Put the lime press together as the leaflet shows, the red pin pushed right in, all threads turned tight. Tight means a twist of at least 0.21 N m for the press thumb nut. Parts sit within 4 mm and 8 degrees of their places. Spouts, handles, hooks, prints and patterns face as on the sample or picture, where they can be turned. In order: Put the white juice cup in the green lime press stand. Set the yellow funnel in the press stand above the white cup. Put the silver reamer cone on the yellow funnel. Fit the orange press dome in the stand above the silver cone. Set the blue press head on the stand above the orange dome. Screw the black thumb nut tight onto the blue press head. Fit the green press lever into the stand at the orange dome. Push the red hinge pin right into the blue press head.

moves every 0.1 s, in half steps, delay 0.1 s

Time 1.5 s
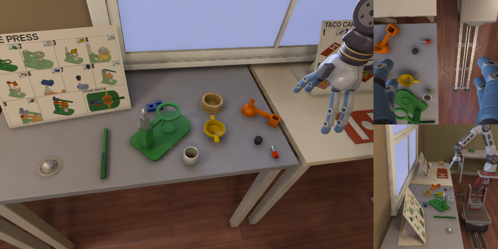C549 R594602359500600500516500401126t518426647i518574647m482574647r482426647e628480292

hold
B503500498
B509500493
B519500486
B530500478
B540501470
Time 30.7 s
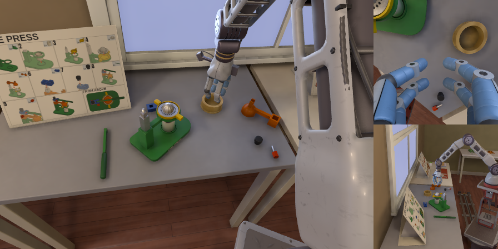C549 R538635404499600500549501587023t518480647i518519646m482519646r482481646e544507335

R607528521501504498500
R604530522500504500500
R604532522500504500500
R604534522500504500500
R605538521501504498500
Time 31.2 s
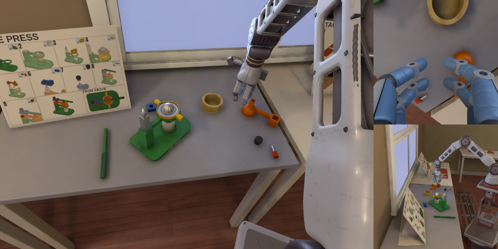C549 R564642409499600500552500586023t518480647i518519646m482520646r482481646e559514341

R598540521501506498500
R593542519
R577538516500504500500
R555532511500504500500
R529520507
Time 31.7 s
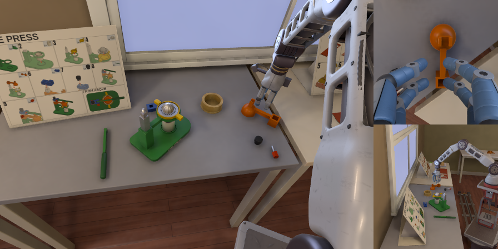C549 R590653414499600500555501583023t518480647i518519646m482520646r482481646e574528346

R511508504
hold
R500500500
hold
R500502500
R500512500
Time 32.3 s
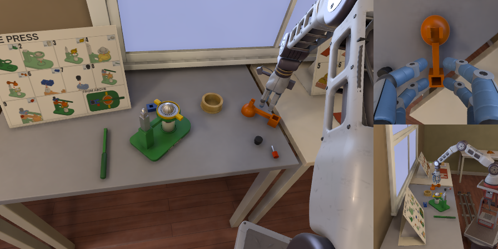C549 R592655415500600500556500583023t518480647i518519646m482520646r482481646e575529346

R500524500
R500538500
R500544500
R500546500
R500538500
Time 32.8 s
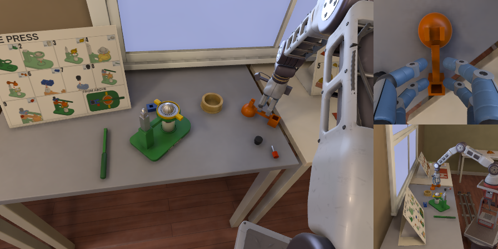C549 R592663415500600500556500583023t518480647i518519646m482520646r482481646e575533348

R500532500
R500522500t500502500i500499500m500499500r500501500
R500514500t500505500i500496500m500496500r500504500
Rt500505500
R500502500t500505500i500495500m500496500r500504500
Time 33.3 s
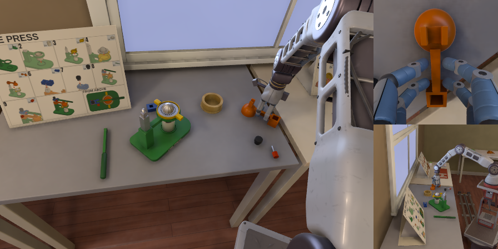C549 R592669415500600500556500583018t518483647i518517646m482518646r482482646e576538350

R500502500t500505500i500495500m500496500r500505500
Rt500505500i500495500m500496500
Rt500500499i500501500m500496500r500505500
Rt500505498i500493497m500494498r500506498
Rt500515493i500479490m500481491r500519491
Rt500523488i500468482m500470483r500530482
R498494499500502500500t500524487i500465480m500467481r500533480
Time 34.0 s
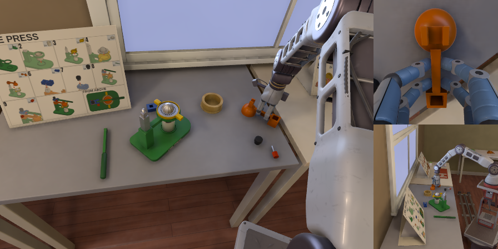C549 R592669415500600500556500583009t518488646i518513646m482513646r482488646e576539351

R496482501500504500500i500466480r500532481
R481464500500512500500
R462448501500522500500
R438436497500532500500
R418432495500538500500
